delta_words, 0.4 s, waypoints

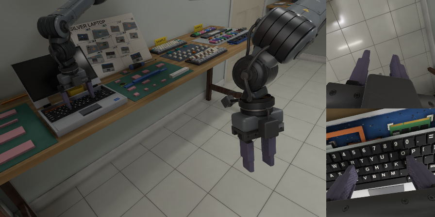R -379 407 727, 1 100 -1, 72 0 69, 94. L 189 377 322, 8 95 -30, -96 0 -27, 41. Base. Camera 446, -5 55 83, 100 8 0

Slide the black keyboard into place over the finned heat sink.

R left 13 down 5 away 16 tipaway 0 L right 1 away 1 B500500500
